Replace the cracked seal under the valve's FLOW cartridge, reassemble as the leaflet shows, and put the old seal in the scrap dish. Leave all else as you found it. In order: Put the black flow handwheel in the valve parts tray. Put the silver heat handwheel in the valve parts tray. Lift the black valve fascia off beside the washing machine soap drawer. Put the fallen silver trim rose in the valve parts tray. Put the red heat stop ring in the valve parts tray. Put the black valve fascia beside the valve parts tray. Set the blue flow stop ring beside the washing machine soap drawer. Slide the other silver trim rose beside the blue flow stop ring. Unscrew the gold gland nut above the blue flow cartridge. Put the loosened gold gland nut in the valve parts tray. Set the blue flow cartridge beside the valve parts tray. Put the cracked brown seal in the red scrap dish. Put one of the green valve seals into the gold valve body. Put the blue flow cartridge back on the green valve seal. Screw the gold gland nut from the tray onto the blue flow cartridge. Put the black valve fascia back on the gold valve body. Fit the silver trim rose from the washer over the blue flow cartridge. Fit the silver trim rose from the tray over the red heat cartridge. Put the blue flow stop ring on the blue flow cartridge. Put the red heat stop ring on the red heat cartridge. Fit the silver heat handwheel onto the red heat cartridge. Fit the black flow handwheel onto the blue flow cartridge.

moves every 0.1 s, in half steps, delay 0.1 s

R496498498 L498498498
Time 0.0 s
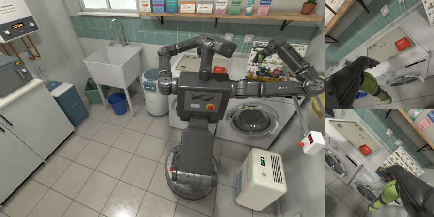C544 R655640495501600500516500599096t515488623i521606624m504606625r487607622l472604602e679626409 L573650544500600500484500401096t515512623i521394624m504394625r487393622l472396602e496627527

hold
R498496500i501500500r500489501l500498501
R498496500i502500500m501500500r500458494l502476507
Rm502500500r502437467l506446496
Rr503451448l507440468
Ri501500500l505464455
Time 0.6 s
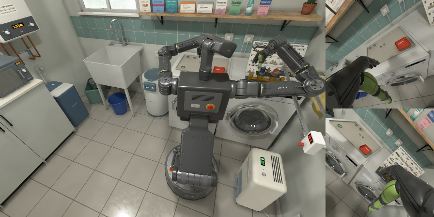C544 R655640495501600500517500599096t515488623i523605624m505606625r489548601l476560605e679626409 L573650543500600500484500401096t515512623i521394624m504394625r487393622l472396602e496627527

Rl501491466
Rl500501485
Rr500501495
R496492500l500500497 L496494500
R496480498e500484500 L496480500e500482500
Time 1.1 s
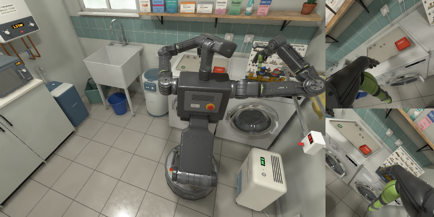C544 R655640495501600500516500599096t515488623i524605624m506606625r490540568l479539561e679626409 L573650543500600500484500401096t515512623i521394624m504394625r487393622l472396602e496627527

R498466498e500468498 L496464498e502466500
R498452500e500456500 L498452498e502454500
R496444500e500452502 L498448498e504452499
R496448500e500454502 L498448498e504454499
R496454498e500460502 L496454498e502458500
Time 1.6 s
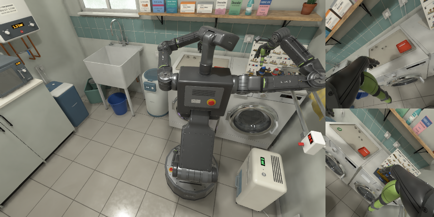C544 R655629495501600500516500599096t515488623i524605624m506606625r490540566l478539559e679616409 L573639544500600500484500401096t515512623i521394624m504394625r487393622l472396602e496617527

R496456498e500462500 L496458498e502460500
R496460500e500464500 L496462498e502462500
R496464500e500466500 L498464498e502464500
R498468498e500470498 L498470498e502468500
R498480498e500478496 L496480498e500476502
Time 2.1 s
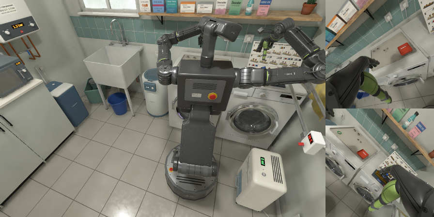C544 R655618495501600500516500599096t515488623i524605624m506606625r490540566l478539559e679604409 L573627544500600500484500401096t515512623i521394624m504394625r487393622l472396602e496605527

L496492498
hold
hold
hold
R496496498
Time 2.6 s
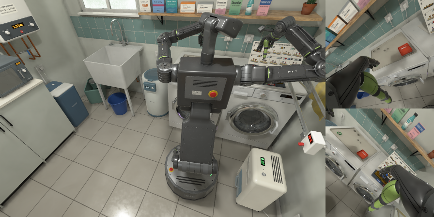C544 R655617495501600500516500599096t515488623i524605624m506606625r490540566l478539559e679602409 L573627544500600500484500401096t515512623i521394624m504394625r487393622l472396602e496604527

B501500503
B504501513
B508502527
B513504540
B517505552
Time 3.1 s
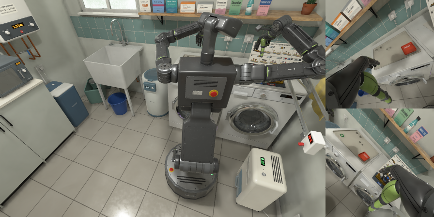C544 R649617505500600500509500600096t515488623i524605624m506606625r490540566l478539559e680602422 L564626547500600501491501400096t515512623i521394624m504394625r487393622l472396602e488604526

B520506561
B521507568
B523507571
B523507573
B522507571
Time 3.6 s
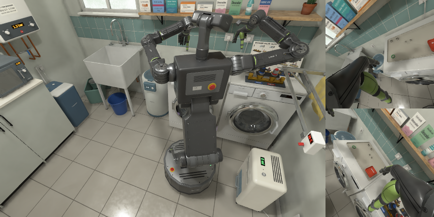C544 R624617542501600500483500599096t515488623i524605624m506606625r490540566l478539559e675602468 L531627561500600500517500401096t515512623i521394624m504394625r487393622l472396602e463604520

B521507567
B519506560
B516505550
B512504538
B508502525
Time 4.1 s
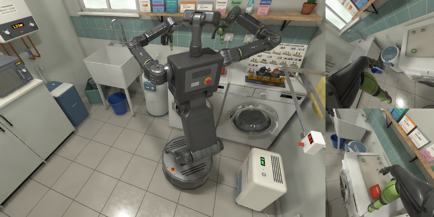C544 R598617564501600500464500593096t515488623i524605624m506606625r490540566l478539559e665602499 L503627564500600500536500407096t515512623i521394624m504394625r487393622l472396602e447603511

B504501512
hold
hold
hold
hold
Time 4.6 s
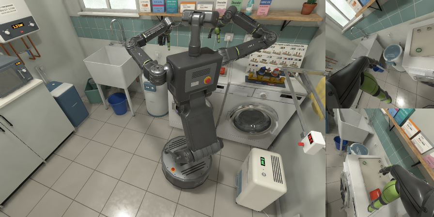C544 R594617566500600500461500592096t515488623i524605624m506606625r490540566l478539559e661602507 L500626563500600500539501408096t515512623i521394624m504394625r487393622l472396602e443603508

hold
hold
hold
hold
hold
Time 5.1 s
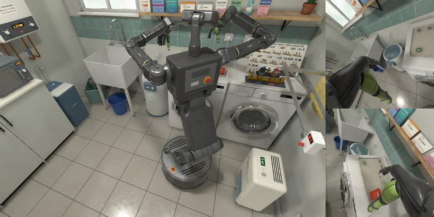C544 R594617567501600500461500592096t515488623i524605624m506606625r490540566l478539559e661602507 L499627564500600500539500408096t515512623i521394624m504394625r487393622l472396602e443604508

R498496498
R498492504504500500500
R496484514510498499500e498510514
R497476522514498500500e497518524
R500470528518500502500e497524528 L498498498
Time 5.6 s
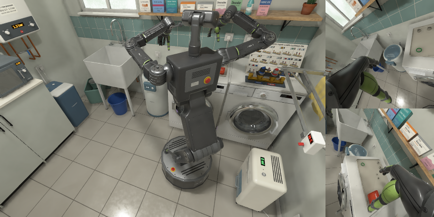C544 R594614570501600506460494591096t515488623i524605624m506606625r490540566l478539559e661604510 L499627563500600500539500408096t515512623i521394624m504394625r487393622l472396602e443604508

R502462532522500503500e496530532
R507454539526502505500e494536535
R515450544529506508500e489544539
R525446545531510510500e489552539
R540448547531514514500e487558541
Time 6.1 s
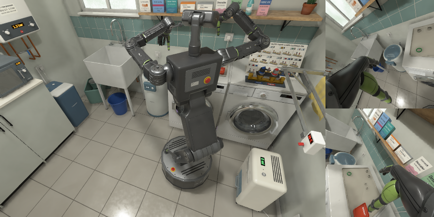C544 R596604581496596528463473589096t515488623i524605624m506606625r490540566l478539559e659611517 L499627564500600500539500408096t515512623i521394624m504394625r487393622l472396602e443604508

R559450548528520516500e483566536 Le504502502
R579462544526526519500e480568530
R602474541522532521500e479576526
R625494536517538522500e480580514
R648516525511544522500e479578505
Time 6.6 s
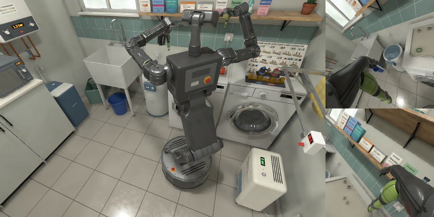C544 R618593596489585552491447585096t515488623i524605624m506606625r490540566l478539559e654630526 L499627564500600500539500408096t515512623i521394624m504394625r487393622l472396602e443604508

R670540509502550518500e480576498
R685566491492552513500e481570492
R687590471485552508500
R682612450475550505500
R666626430467544504500
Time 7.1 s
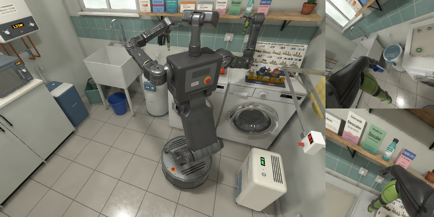C544 R668611594501586550538453580096t515488623i524605624m506606625r490540566l478539559e649650525 L499627564500600500539500408096t515512623i521394624m504394625r487393622l472396602e443604508

R644630415461536503500e489542478
R619630406459530505500e488534482
R593624405461524507500e490530481
R568608410465516508500e493526479
R546588419469512508500e494520483
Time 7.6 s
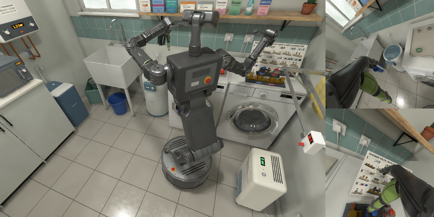C544 R702647570505598517563484576096t515488623i524605624m506606625r490540566l478539559e645662519 L499627564500600500539500408096t515512623i521394624m504394625r487393622l472396602e443604508

R531568433475508507500e496514487
R516544454481504504500e497510490
R507520475490502501500
R501504490496502500500
hold
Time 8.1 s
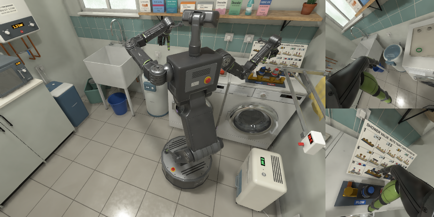C544 R708662557500600500567500574096t515488623i524605624m506606625r490540566l478539559e644666516 L499627564500600500539500408096t515512623i521394624m504394625r487393622l472396602e443604508

hold
R500496498
R500498498t500506501i500491501m500493500
R500510496t500512501i500485501m500488500
R503522494t500513501i500487500m500488500
R505528495t500512500i500489500m500488500
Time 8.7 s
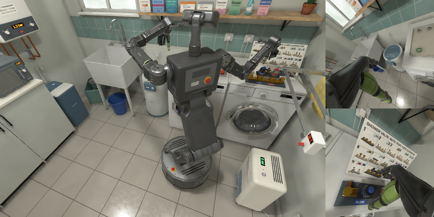C544 R709663557500600500568500574088t515494624i524596626m506599625r490540566l478539559e644666516 L499627564500600500539500408096t515512623i521394624m504394625r487393622l472396602e443604508

R504530497500498500500t500506500i500495500m500489500
R504526497t500506500i500496500m500495500
R503520494t500502500i500499500m501500500
R500512496t500513500i500494500m500496499r500500499l501501499
Rt500501500i500499500m500499500r499500500l501500500
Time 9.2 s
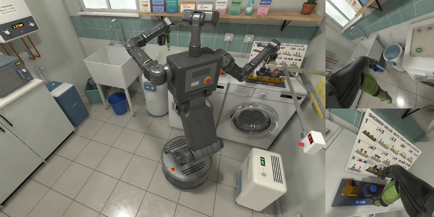C544 R710671556500600500567500574064t515507624i524585625m506586625r490540566l478539559e642670514 L499627564500600500539500408096t515512623i521394624m504394625r487393622l472396602e443604508

Rt500512499i500494500m500493499r500500499l500500499
Rt500496500i500502500m500500501r500500501l500500501
Rt500496500
R500498496
R500504496m500501500
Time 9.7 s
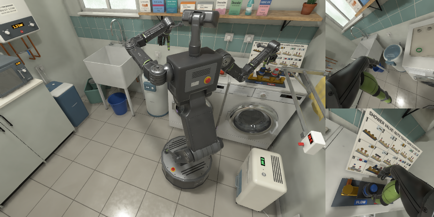C544 R710672556500600500567500574056t515512624i524583625m506583626r490540566l479539560e641670514 L499627564500600500539500408096t515512623i521394624m504394625r487393622l472396602e443604508

R499522496
R499538496
R499544496
R498538498
R498522498
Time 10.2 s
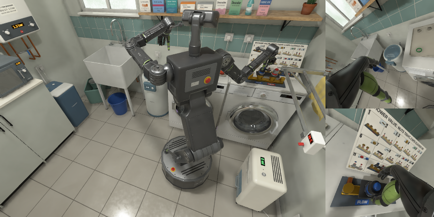C544 R711680556500600500567500574059t515509624i524584625m506584626r490540567l479539560e638674512 L499627564500600500539500408096t515512623i521394624m504394625r487393622l472396602e443604508

hold
hold
hold
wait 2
R499492496
hold
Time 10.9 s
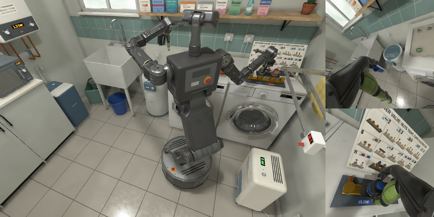C544 R711682556500600500567500574059t515509624i524584625m506584626r490540567l479539560e637675512 L499627564500600500539500408096t515512623i521394624m504394625r487393622l472396602e443604508

hold
hold
R499498496t500512500i500488500m500488500
R499500496
R498500498t500512500i500488500m500487500
R498500498t500503500i500487500m500487500
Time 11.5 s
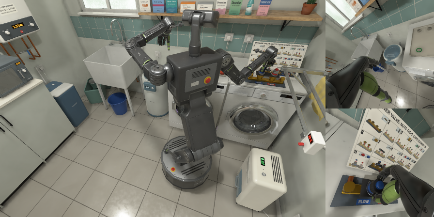C544 R710682556500600500567500574040t515518625i524573626m506573626r490540567l479539560e637675512 L499627564500600500539500408096t515512623i521394624m504394625r487393622l472396602e443604508

Rt500499500i500493500m500494500
Rt501512497i499495498m500497497r500500498l500500499
Rt503527493i498491496m500492495r500500497l500500497
Rt504536489i498487495m499488494r500500497l501500497
Rt504533490i498485496r500500497l501501497
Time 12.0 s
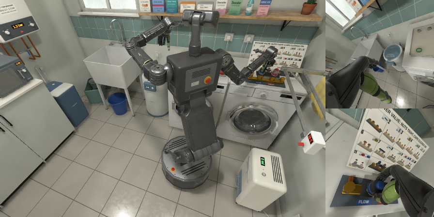C544 R710682556500600500567500574034t514520624i524570625m506568625r490540565l478539558e637675512 L499627564500600500539500408096t515512623i521394624m504394625r487393622l472396602e443604508

Rt505534489i498482495m499484494r500500497
R500494498m500484494r500500497l500500498
R500492498r500500497l500500498
R500488498
R498484498r500501497l500501498
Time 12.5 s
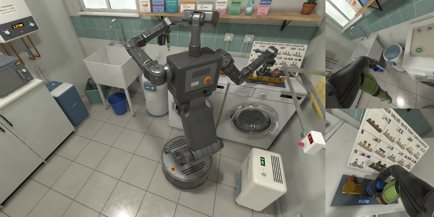C544 R710682556500600500567500574033t514521624i524569625m506568625r490540560l479540554e637675512 L499627564500600500539500408096t515512623i521394624m504394625r487393622l472396602e443604508

R498476498
R498460498
R494450501r500501498l500501498
R473462523
R454474547
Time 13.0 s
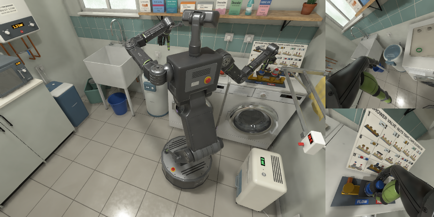C544 R710675556500600500567500574032t515521624i525569625m506567625r490541557l478541552e639672513 L499627563500600500539500408096t515512623i521394624m504394625r487393622l472396602e442604508

R438494563r499502499
R427506569
R425514571
R425516571502498500500
R425516571
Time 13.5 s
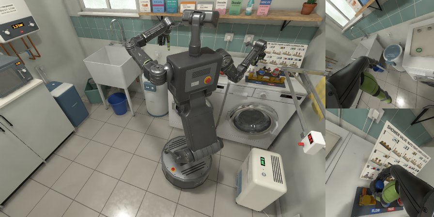C544 R693675573500600499567500574032t515521624i525569625m506567625r490543556l478542551e633675519 L499627564500600500539500408096t515512623i521394624m504394625r487393622l472396602e443604508

R425516571
R427516569
R427516571
R427516571502500500500
R425516569
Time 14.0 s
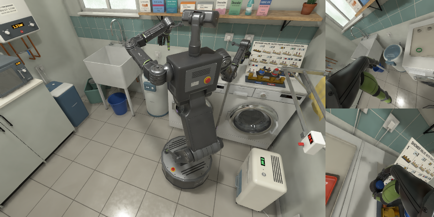C544 R673681593500600499567500574032t515521624i525569625m506567625r490543556l478542551e622678526 L499627564500600500539500408096t515512623i521394624m504394625r487393622l472396602e443604508

R425516571
R425516571
R425516571
R427516569
R427516567
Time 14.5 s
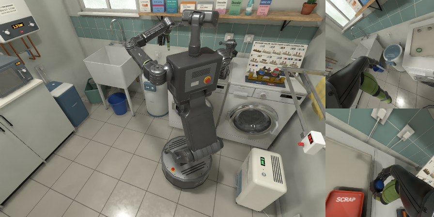C544 R653687614500600500567500574032t515521624i525569625m506567625r490543556l478542551e611677535 L499627564500600500539500408096t515512623i521394624m504394625r487393622l472396602e443604508

R427522567
R436536560
R448548548
R470548527
R489538507i497482495m500486495
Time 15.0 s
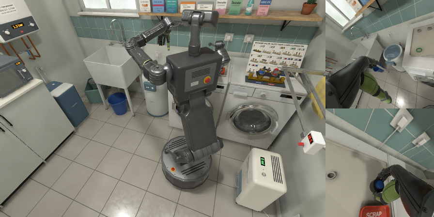C544 R635697632500600499567501574032t515521624i525569625m506567625r490543556l478542551e601673543 L499627564500600500539500408096t515512623i521394624m504394625r487393622l472396602e443604508

R499520496
hold
R500496496
hold
hold
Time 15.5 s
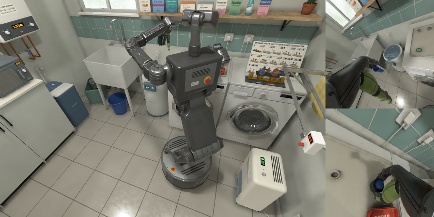C544 R634703633500600500567500574032t516521624i524570625m507568625r490543556l478542551e600674542 L499627563500600500539500408096t515512623i521394624m504394625r487393622l472396602e443604508

R500500498
R500506498
R499508496
R499506496
R498506498
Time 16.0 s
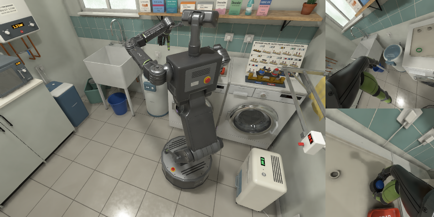C544 R634705633500600500567501574032t516521624i524570625m507568625r490543556l478542551e600675542 L499627564500600500539500408096t515512623i521394624m504394625r487393622l472396602e443604508

R498506498
R498508498
R499508496
R499506496
R498506498
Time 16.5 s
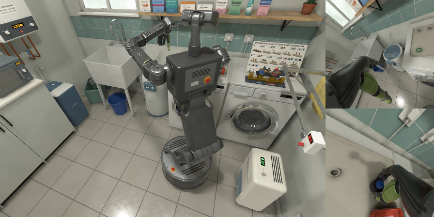C544 R634708633500600500567501574032t516521624i524570625m507568625r490543556l478542551e600675541 L499627564500600500539500408096t515512623i521394624m504394625r487393622l472396602e443604508

R498506498
R498506498
R498496498
hold
hold
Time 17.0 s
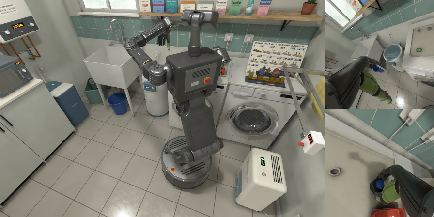C544 R634709633500600500567500574032t516521624i524570626m507568625r490543556l478542551e600675541 L499627563500600500539500408096t515512623i521394624m504394625r487393622l472396602e443604508

hold
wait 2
Rt501519495i498489497m500492497
R500494496t500502500i500499500m500499500
Rt500498500i500502500m500502500
R500488498t500497500i500504500m500504500
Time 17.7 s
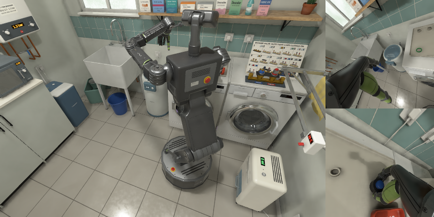C544 R634709633500600500567501574034t515520624i524570626m507568625r490543556l478542551e600676541 L499627564500600500539500408096t515512623i521394624m504394625r487393622l472396602e443604508

R498472498t500493500i500509500m500510500r500499502l500499501
R501452494t500487500i500514500m500515500r500498504l500498504
R519438480t500492500i499510500r500499503l501497504
R539434463m500506500r500499506l501499505
R559448447t500501500
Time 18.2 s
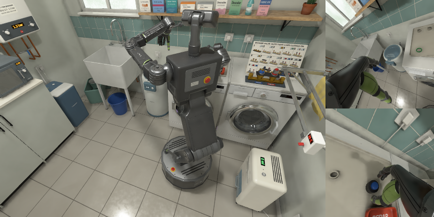C544 R636700631500600500567500574060t515508625i524584626m507583626r490541559l478539554e601674542 L499627564500600500539500408096t515512623i521394624m504394625r487393622l472396602e443604508

R570462436r500500504l501500503
R577472431i500499500r500500502l500500502
R577476431r500500502l500500502
R577476431
R577474431
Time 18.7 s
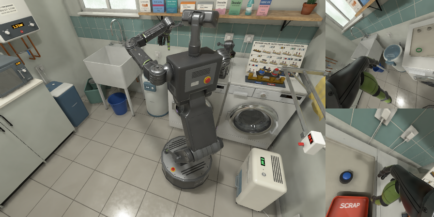C544 R655689615500600500567500574060t515509624i523584626m507585626r490541565l478539559e612677535 L499627563500600500539500408096t515512623i521394624m504394625r487393622l472396602e443604508

R575474431r500499501
R577474429
R577476429
R577476431
R577476431
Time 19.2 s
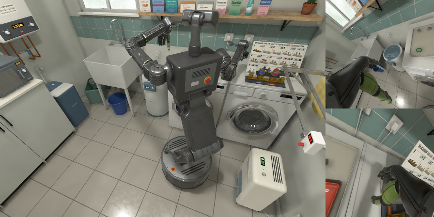C544 R678682595500600501567500575060t515509624i523584626m507585626r490540566l478539559e626677525 L499627564500600500539500408096t515512623i521394624m504394625r487393622l472396602e443604508

R577476429
R577476429
R577474429
R575474431
R575474431498502500500
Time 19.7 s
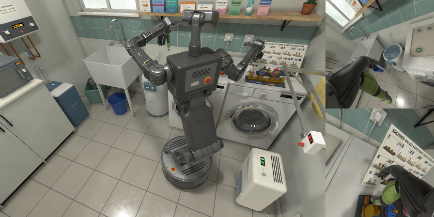C544 R698676578500600501566500575060t515509624i523584626m507585626r490540566l478539559e635673520 L499627564500600500539500408096t515512623i521394624m504394625r487393622l472396602e443604508

R577476429
R577476429
R575474431
R575476429
R573482431
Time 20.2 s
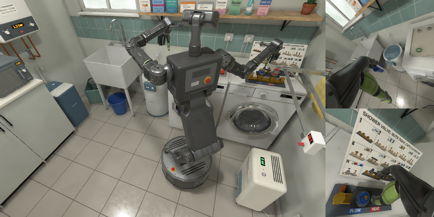C544 R719670560500600500567500574060t515509624i523584626m507585626r490540566l478539559e646663515 L499627564500600500539500408096t515512623i521394624m504394625r487393622l472396602e443604508

R566490438
R543508459
R516524482
R503520492
hold
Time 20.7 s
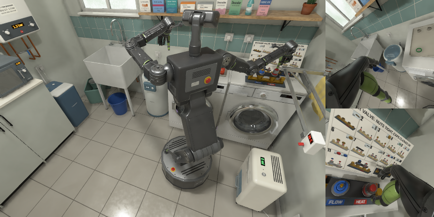C544 R733670547500600500567500575060t515509624i523584626m507585626r490540566l478539559e653655512 L499627563500600500539500408096t515512623i521394624m504394625r487393622l472396602e442604508

hold
hold
R496518500
R496540501
R496548500
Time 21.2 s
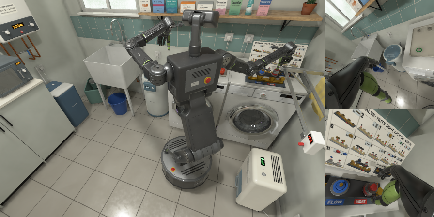C544 R733674547500600500567500574060t515509624i523584626m507585626r490540566l478539559e652657511 L499627563500600500539500408096t515512623i521394624m504394625r487393622l472396602e442604508

R498538498
R498522498
hold
hold
hold
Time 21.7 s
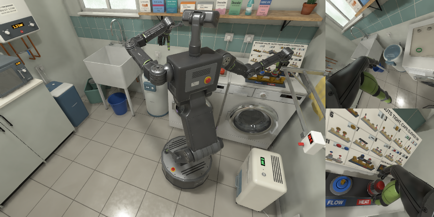C544 R733682548500600500567500574060t515509624i523584626m507585626r490540566l478539559e650660511 L499627564500600500539500408096t515512623i521394624m504394625r487393622l472396602e443604508

Rt500506500i500495500m500494500
R498500498t500512500i500489500m500488500
Rt500511500i500489500m500488500
R498500498t500511500i500487500m500487500
Rt500497500i500487500m500487500
R498498498t500502499i500499499m500499499
